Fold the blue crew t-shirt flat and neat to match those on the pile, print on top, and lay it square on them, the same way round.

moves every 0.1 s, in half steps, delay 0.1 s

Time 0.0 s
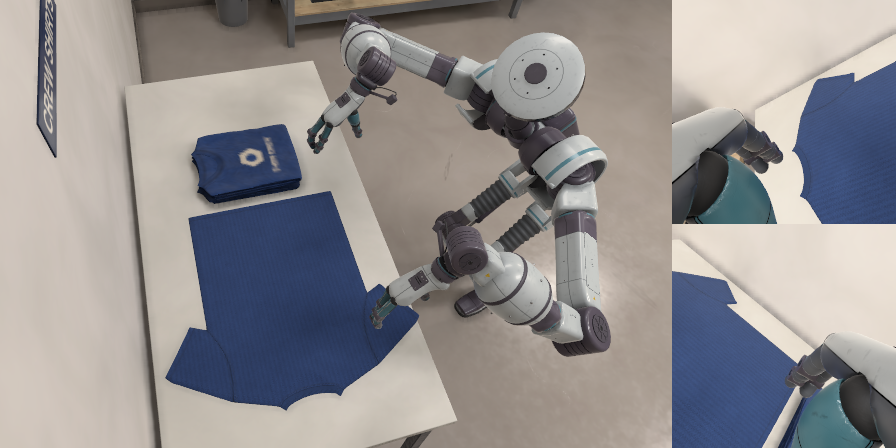C555 R524797536499600499410499456119t521486652i530630654m506630655e544789654 L564806403501600500589499545119t522514652i530370654m506370654e680815395

hold
R491494520502508498500
R478482553504520496500
R469474575504528494500
R466472582504530494500
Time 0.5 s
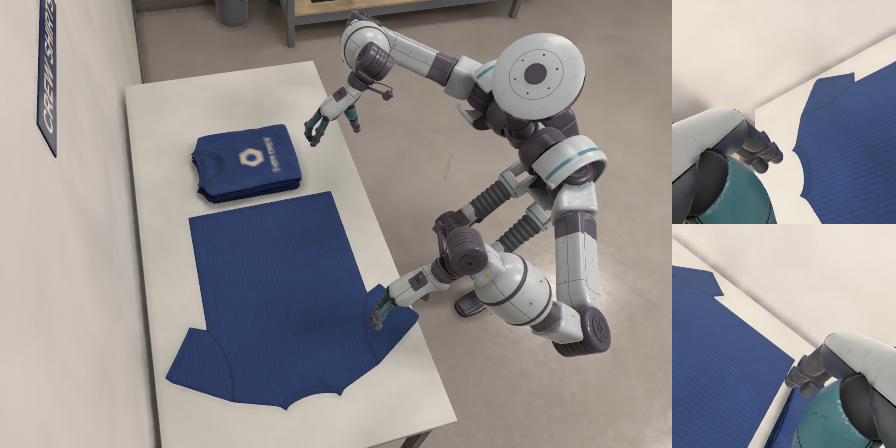C555 R521795543502600501407502464119t521486652i530630654m506630655e545788657 L564806403501600500589499545119t522514652i530370654m506370654e680815395

R466472582506532494500e524470537
R465472580508532494500e530454541
R466470582508532494500e534450545
R466470582506530494500e528468535
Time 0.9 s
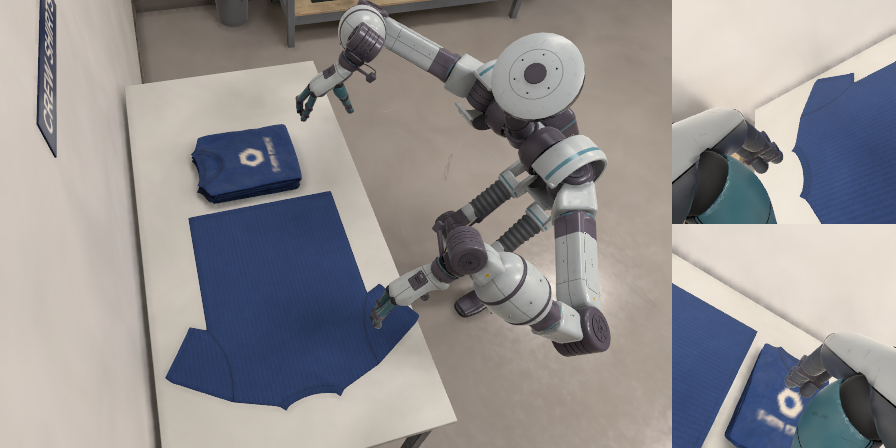C555 R515789560507600503401508486119t521486652i530630654m506630655e550783665 L564806403500600500589499545119t522514652i530370654m506370654e680815395

R466472582506530494500e519484525
R466474582506530494500e515490519
R463472580506532494500e515488519
R465472580506532494500e525466523
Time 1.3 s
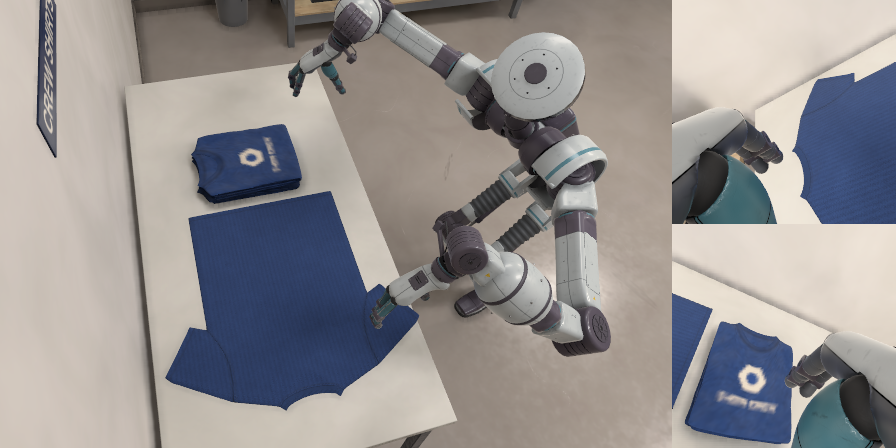C555 R508783578513599504401513509119t521486652i530630654m506630655e555778672 L564806403500600500589500545119t522514652i530370654m506370654e680815395

R475480561506522496500e527462523
R489488531504510498500
hold
hold
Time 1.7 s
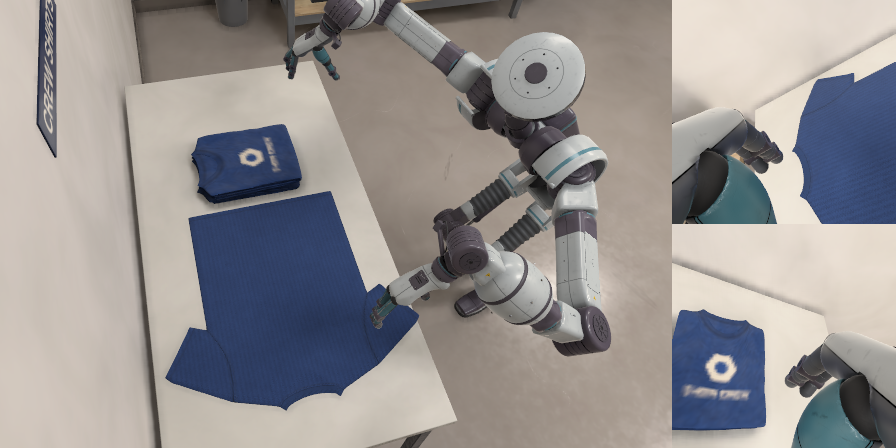C555 R504779588517598504404516523119t521486652i530630654m506630655e559773676 L565806403500600500589500545119t522514652i530370654m506370654e680815395

hold
hold
B501501499
B504505493
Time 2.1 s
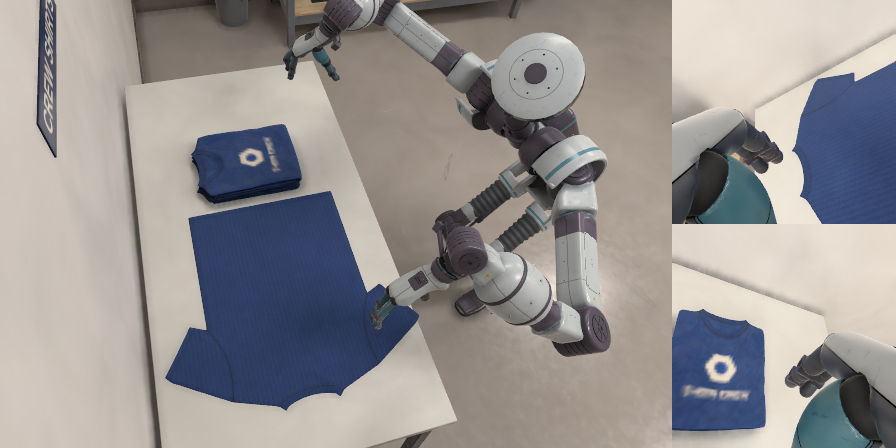C555 R504780588517598504404516522119t521486652i530630654m506630655e559773675 L564806403501600500589499545119t522514652i530370654m506370654e680815395

B509513483
B516521471
B521527463
R498502494 B524530459
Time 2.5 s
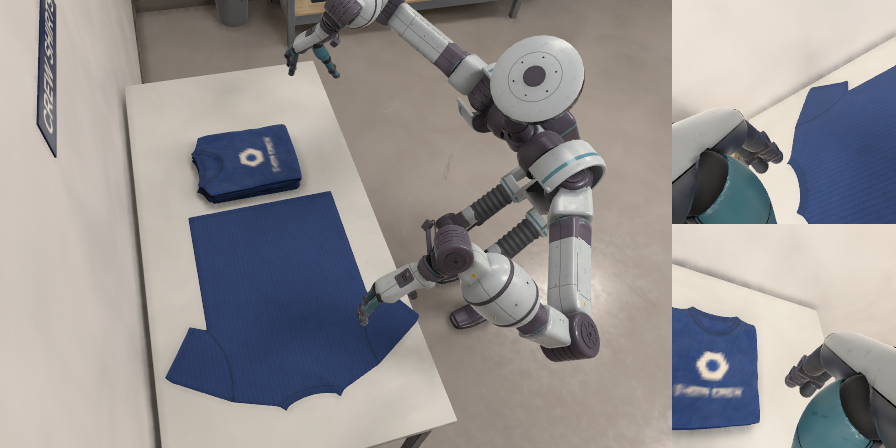C555 R504779592517598503405515528119t521486652i530630654m506630655e563773676 L553805404500600500592500540119t522514652i530370654m506370654e672815390

B523529460
B520526464
B516520472
B510512483
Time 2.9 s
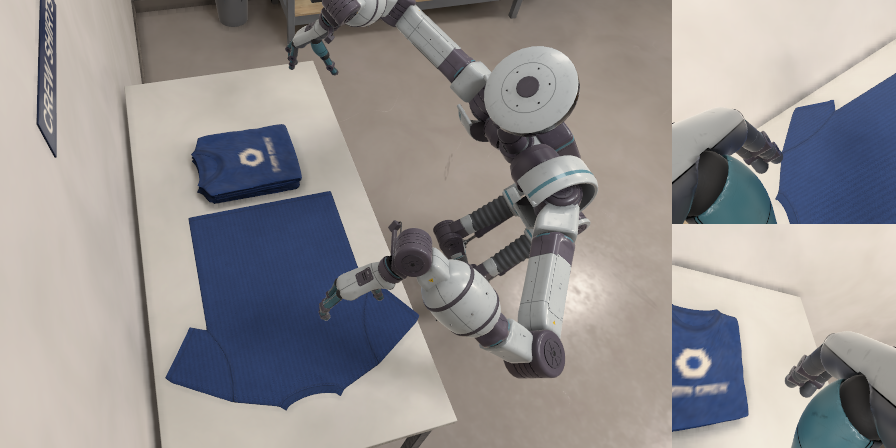C555 R504780598518598502409516538119t521486652i530630654m506630655e572773676 L532806406501600500596499529119t522514652i530370654m506370654e647815379

hold
hold
hold
hold
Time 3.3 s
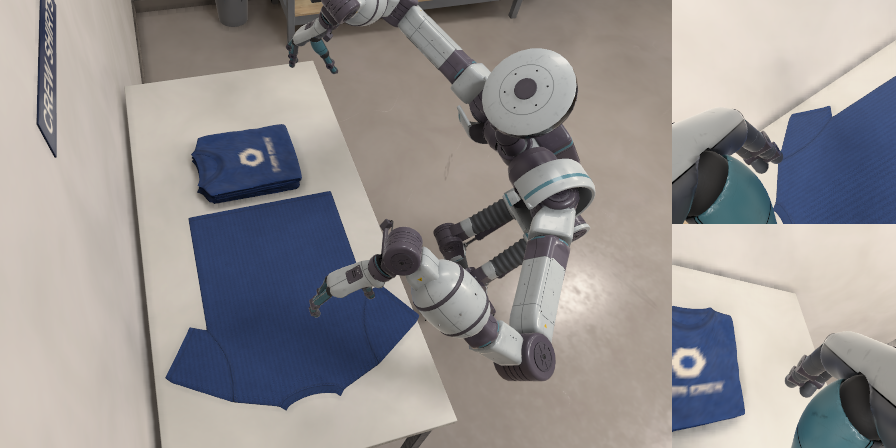C555 R504780600518598501410516540119t521486652i530630654m506630655e574773675 L528806407501600500596499527119t522514652i530370654m506370654e641815377

hold
hold
hold
hold
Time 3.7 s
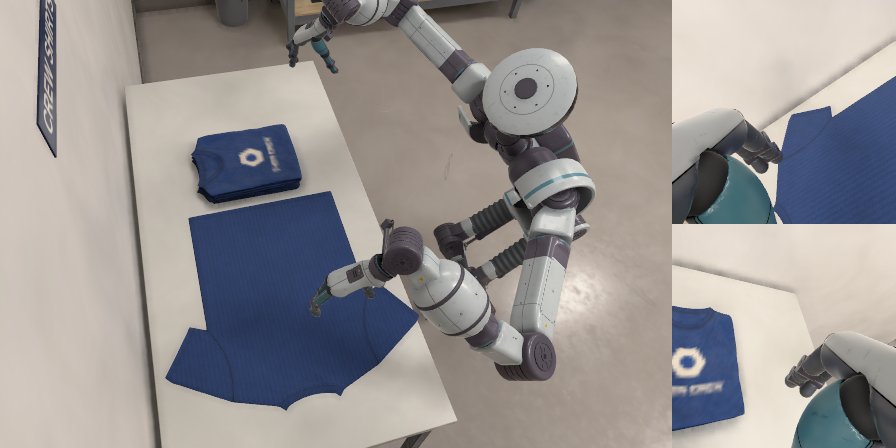C555 R504780600518598501410516540119t521486652i530630654m506630655e575773676 L528806407501600500596499527119t522514652i530370654m506370654e641815377

R504512492500498500500t500501500i500499500m500499500 L508506504t500499500i500501500m500501500
R505524482500494502500t500503501i500498501 L516516507t500497501i500502501
R507534474498492502500t500517504i500488503m500492500 L522524509t500483504i500512503m500508500
R509534472498490502500t500505501i500495501m500497500 L526524509t500495501i500505501m500503500
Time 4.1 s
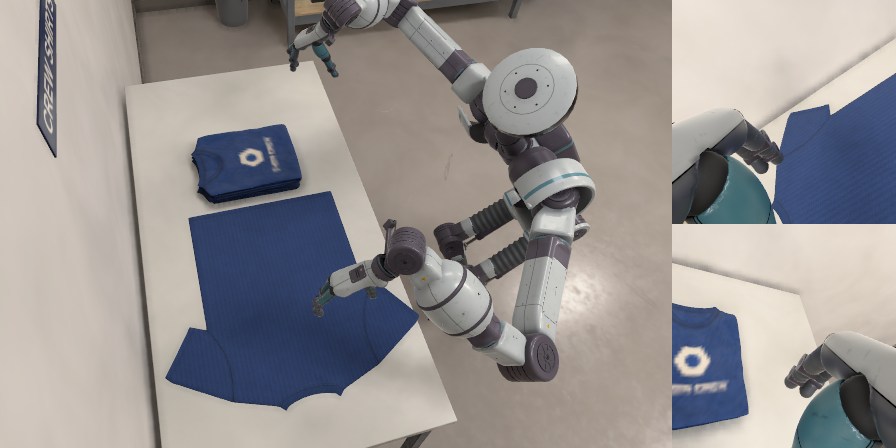C555 R505783597517599502409515538119t521489653i530628654m506629654e574773676 L531808408500600500596500527119t522511653i530372654m506371654e643816376

R511538469498490502500t500501500i500497500m500496500 L529526511t500498500i500503500m500504500
R511542469498490502500t500499500i500501500m500498500 L531528513t500499500i500499500m500502500
R510546466498488502500t500514502i500492501m500493500 L533532515t500484502i500509501m500507500
R510550464498486504500t500501499i500499499m500498500 L533532513t500500499i500501499m500502500
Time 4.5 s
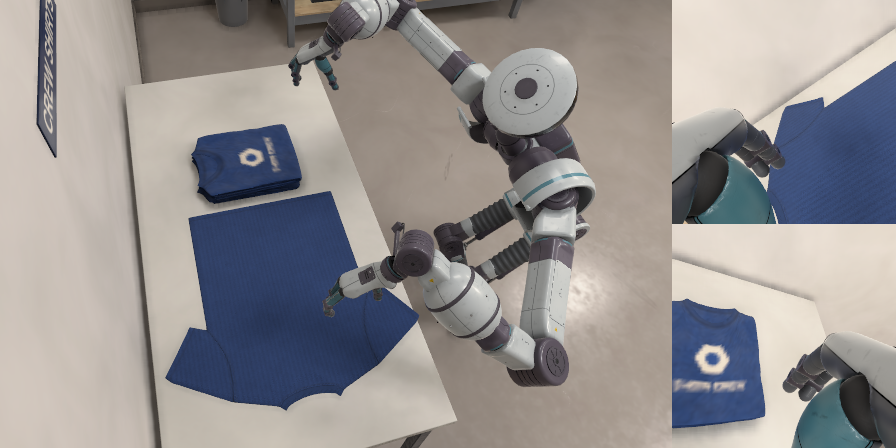C555 R506791591515599502406514531107t521495654i530622656m506623654e574777676 L537814410500600500596500527105t522503654i530378656m506377654e649818375

R512552461498486504500t500497498i500500499m500496500e500512504 L535534514t500503498i500500498m500504500
R512554459498488504500t500495498i500500499m500495500 L537536514t500505498i500500499m500505500
R514554457496486502500t500502499i500497499 L539536516t500498499i500504500
R514558455496486502500t500505500i500497500m500495500 L541538516t500494501i500505501m500502500
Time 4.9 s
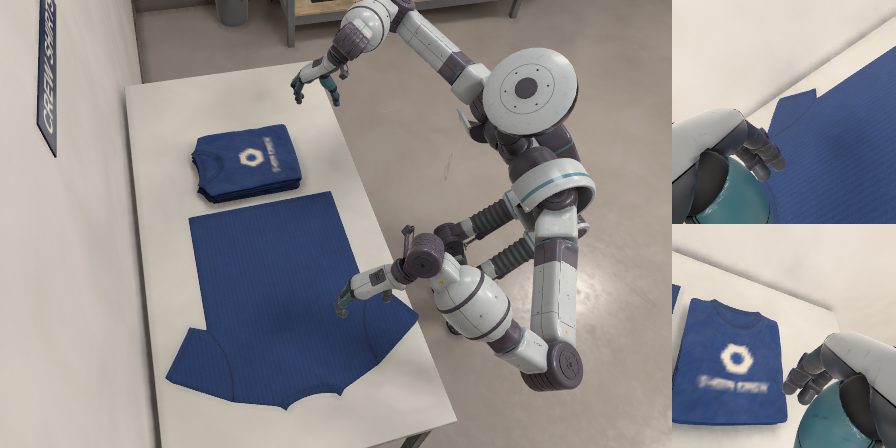C555 R509803582512599503403511521100t521497653i530617655m506617654e573779677 L544821413500600500596500527098t522501653i530383655m506383654e658819373

R512558457498486504500t500505500i500496500m500496500 L541538516t500482501i500512501m500505500
R514560455498486504500t500506501i500495501m500498500 L541540516t500498500i500501500m500503500
R516560455496484504500t500517501i500488501m500495500 L541540516t500500499i500501499m500505500
R514560455496484504500t500502500i500499500m500497500e494514496 L543540514t500501499m500502500
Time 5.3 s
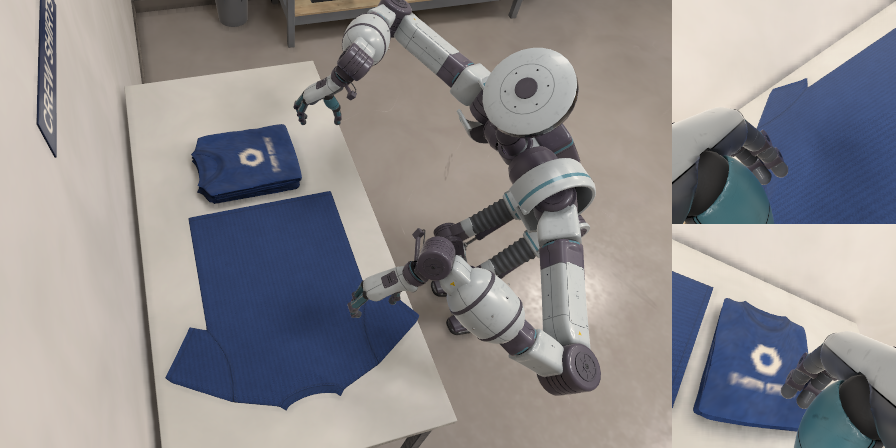C555 R511815573509600503401509510087t522505654i530612655m506613654e571784676 L553829417500600500596500527083t522492654i530389655m506387654e669820371

R514558455496484502500t500500499i500499499m500495500 L541538516500502500500t500486500i500509500m500505500e556482496
R514558455498486502500t500499499i500499499m500495500 L541538516t500499500i500501500m500502500
R512558455498486504500m500495500 L541536516t499500500i500502500m500505500
R512560455498486504500t500504500i500495500m500495500 L541540516t500501500i500504500m500505500
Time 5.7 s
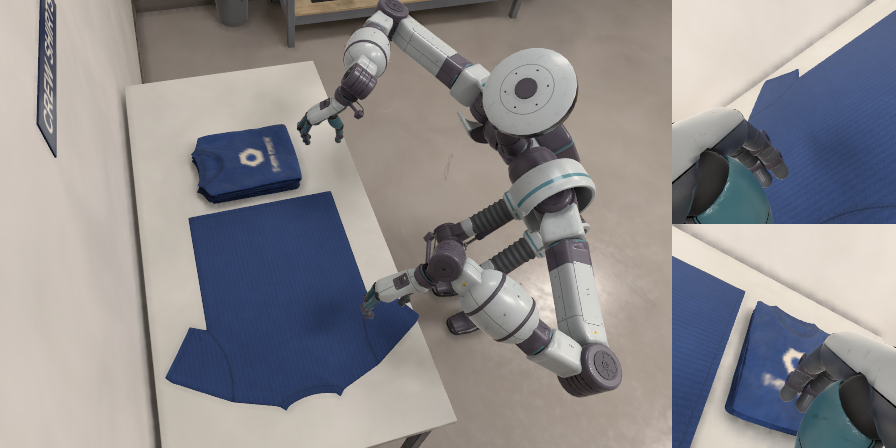C555 R514827563507600503400507499077t522510653i530607655m506606654e569786674 L562837420500600499596500527075t522487654i530393655m506392654e680817370

R512556457496486504500t500505500i500495500m500496500 L539538514502500500500t500497500i500505500m500505500
R514556459496486504500i500497500m500499500 L539536514t500496500i500505500m500505500
R514554461498486504500t501516499i500491500m500495499 L537534514t500497500i500505500m500505500
R512550461498486502500t500501500i500497500m500497500 L535532514t500497500i500505500m500505500
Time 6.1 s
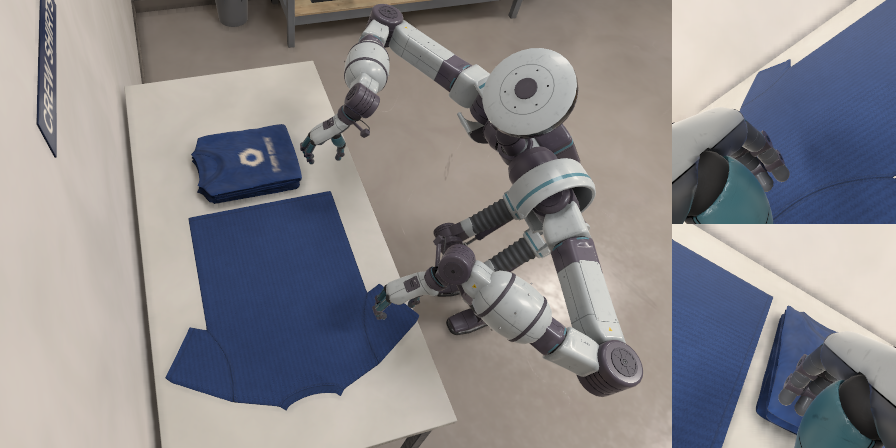C555 R516839554503600502401504489067t522515653i530602655m506602654e565791671 L570845423500600500596500527066t521485653i530399655m506398655e691813370

R510548464498488502500t500501500i500496500m500495500 L533532513t500497500i500504500m500505500
R509546468496488502500t499502500i500497500m500499500e489512486 L531530513t500496500i500504500m500505500
R509540470496490502500t501516498i500490499m500496499e489510486 L529528513t500496500i500504500m500504500
R509536472498490504500t500501500i500498500m500498500 L527524511t500496500i500505500m500504500
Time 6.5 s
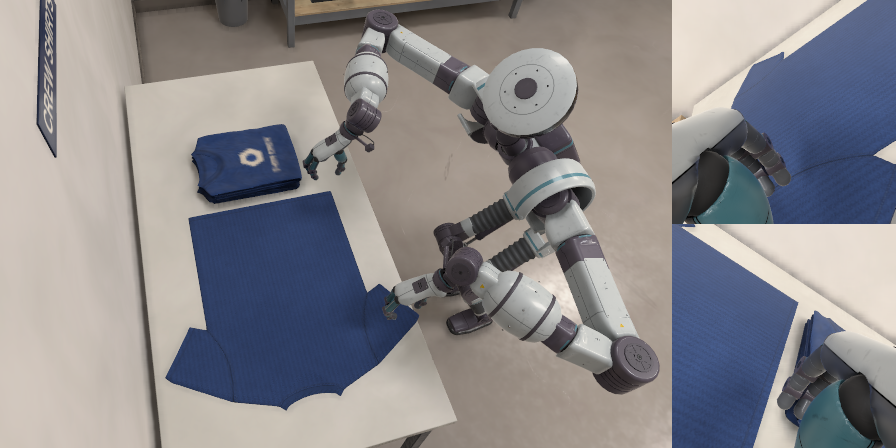C555 R518849547502600501402502480055t522522653i530596655m506598654e562795668 L577851426500600500596500527056t521481653i530404655m506405655e699808370

R509534474498492502500t500499500i500498500m500496500 L524522509t500496500i500504500m500504500
R507530480498494502500t499497501i500499501m500496501 L520518507t500496500
R503518488498496502500i500498500m500496500 L512512505t500494499i500505499m500502499
Rt500508499i500495499m500498500 Lt501487498i500509498m500505499
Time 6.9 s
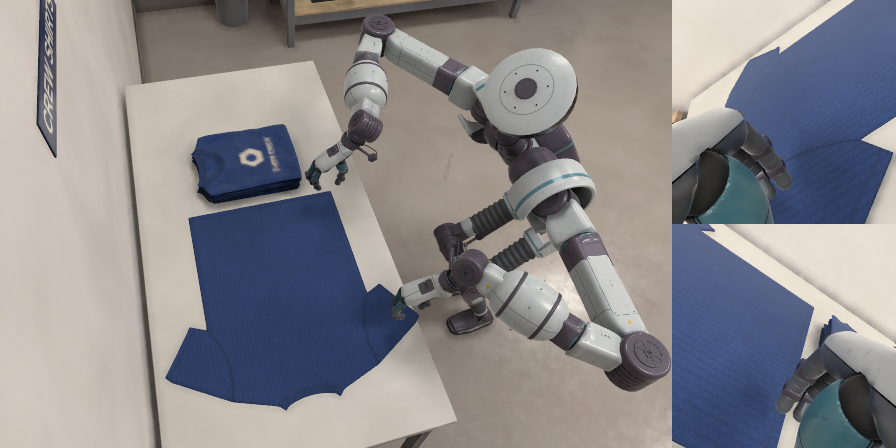C555 R520856542500600500403500474047t521524653i530591655m506593654e559798665 L582856427500600500596500526047t522477653i530409655m506409654e704805371

Rt500501500i500499500 Lt500501500i500499500m499500500
Ri500501500 Lt500503501
R500502500 L498502500t499505501m500497501
R496518500t500498500 L498518504
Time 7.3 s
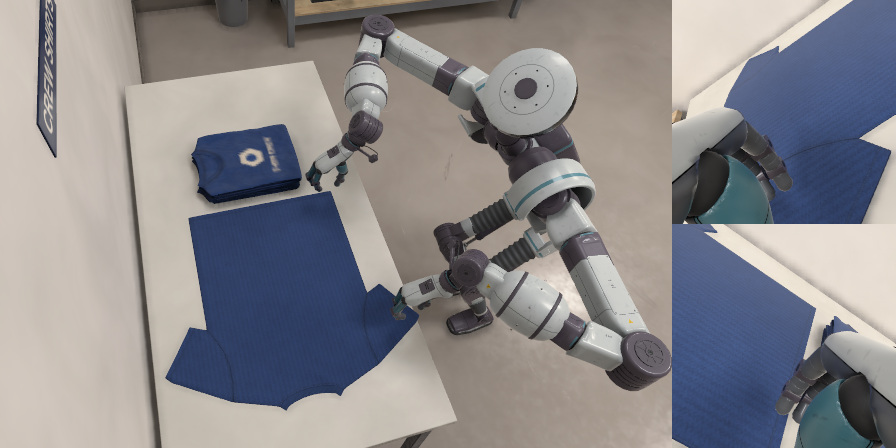C555 R520856542500600500403500474044t521527653i530590654m506591654e559798665 L582856428500600500596500526044t522474653i530410654m505410654e705804371

R490534500500498500500 L496534506
R486544501 L494542508500498500500
R486544503500498500500 L494544508
R488544503500498500500 L496544510500498500500
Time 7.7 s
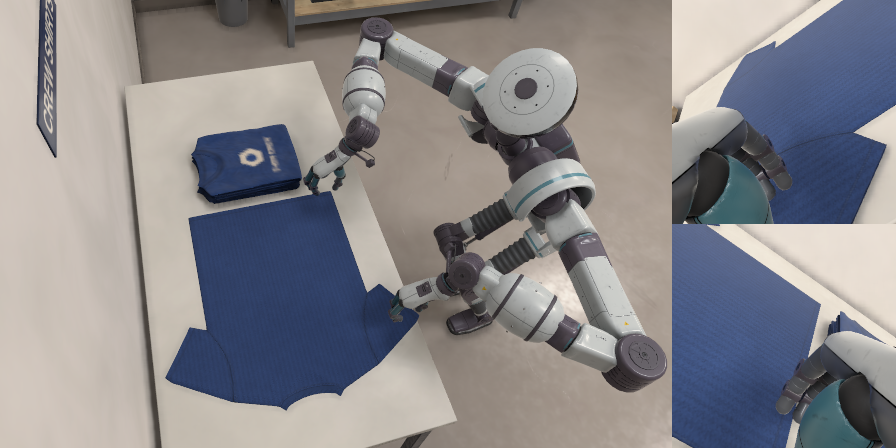C555 R518863542500600500404500473046t521525653i530591654m506591654e559801665 L581863429500600500596500527045t521475653i530409654m506409655e703806371

R488540501500498500500 L496542510500498500500
R492530500 L498530506
R496518500e500500500 L498518502
R500510500 L500510500
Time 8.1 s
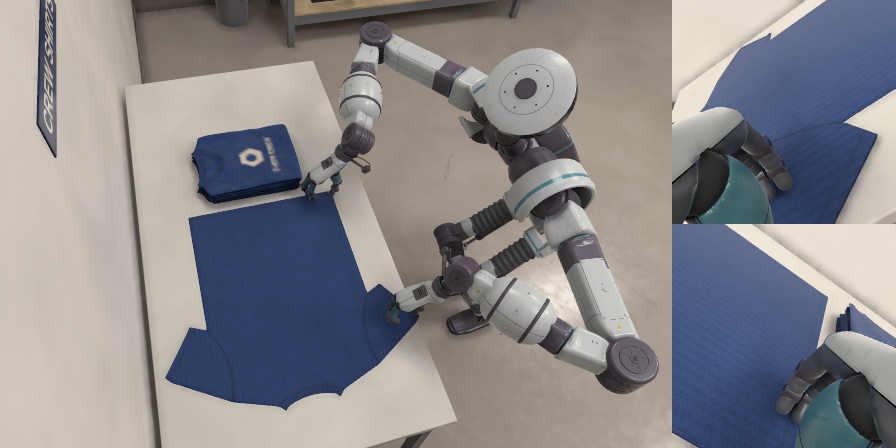C555 R516870542500600500404500472046t521525653i530591654m506591654e559805664 L580870430500600500596500528045t521475653i530409654m506409655e700810371

R502506500 L500508500
R502510502 L500508500
R500510500 L500508500
hold
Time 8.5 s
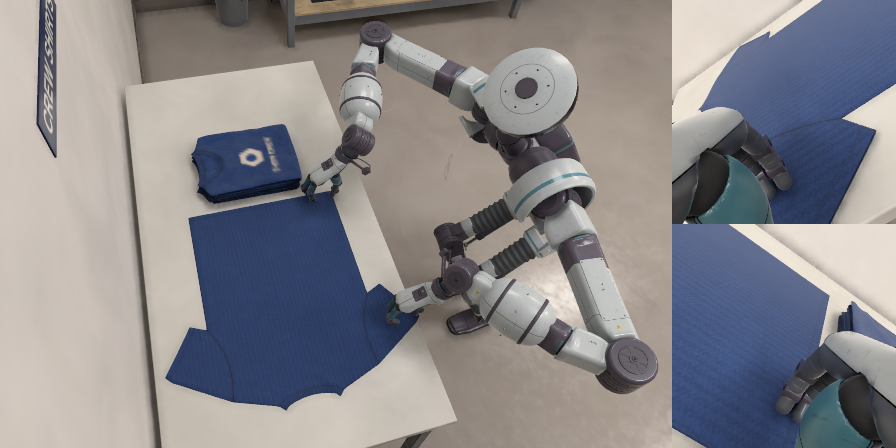C555 R516872542500600500404500472046t521525653i530591654m506591654e559805664 L580872430500600500596500528045t521475653i530409654m506409655e700811371

R500502500
hold
Rm499499500
hold
R500502500
R500504500m500500501
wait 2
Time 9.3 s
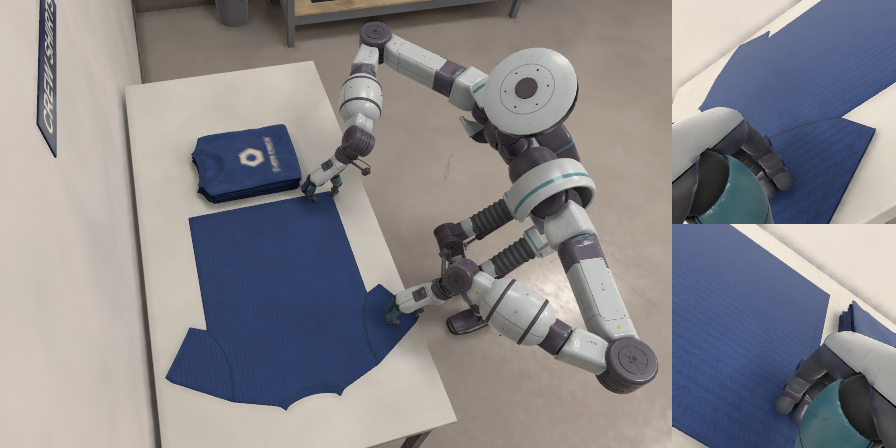C555 R516873542500600500404500472045t521525653i530590654m505590654e559805664 L580872430500600500596500528045t521475653i530409654m506409655e700811371

R500506500i500501501 L500504500
L500506500
hold
hold
Rm501501501 L498500500
